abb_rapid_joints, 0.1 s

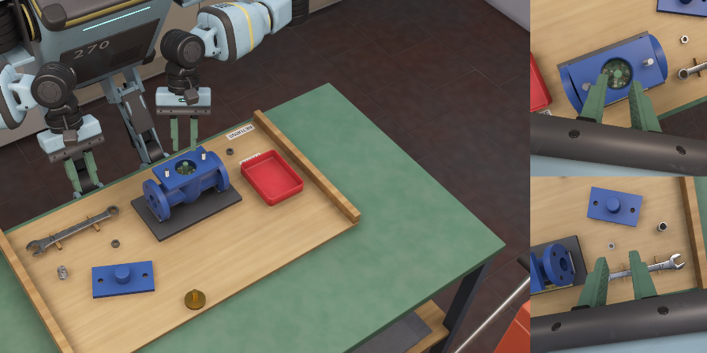R joints 128 55 -81 115 -97 92 60, 521 -259 215, 39 -1 -92, -1 -100 0, 26. L joints 129 17 -87 102 -99 79 55, 516 -30 188, 37 -22 -90, -53 -85 -1, 26. Torso joints 395. Base. Camera 1468 -558 1341, -52 41 -75, 57 82 5
T_ROB_R: MoveAbsJ [128.3,55.0,-81.1,115.4,-97.1,92.4,60.4], vmax, fine, tool0;
T_ROB_R: g_MoveTo 25.6;
T_ROB_L: MoveAbsJ [128.8,16.8,-87.1,101.7,-99.2,78.9,54.7], vmax, fine, tool0;
T_ROB_L: g_MoveTo 26.3;
Set_torso [395.1];
Set_base [0.0,0.0,0.0];

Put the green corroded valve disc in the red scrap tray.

T_ROB_L: MoveAbsJ [128.5,16.7,-87.3,101.5,-99.4,78.7,54.5], vmax, fine, tool0;
Set_base [0.0,0.1,0.0];
